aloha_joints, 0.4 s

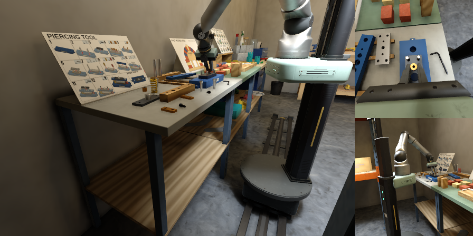R joints -50 50 -47 114 7 46 114, 446 -19 902, -21 -53 -82, -93 36 0, 17. Torso joints 564. Base. Camera 429 1035 1020, 18 -91 -38, -98 -19 -3
[-0.867, 0.878, -0.829, 1.998, 0.119, 0.807, 1.993, 0.15, 0.564, 0.000, 0.000, 0.000]

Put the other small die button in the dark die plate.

[-0.868, 0.894, -0.826, 1.992, 0.120, 0.809, 1.998, 0.09, 0.564, 0.000, 0.000, 0.000]
